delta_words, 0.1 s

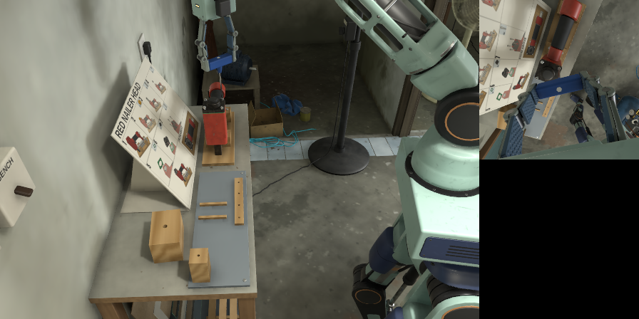R -77 462 991, 0 100 0, 80 0 60, 75. Base. Camera 783, -3 64 77, 100 4 0

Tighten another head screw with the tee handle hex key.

R down 4 away 1 cw 29 close 10 B500500500
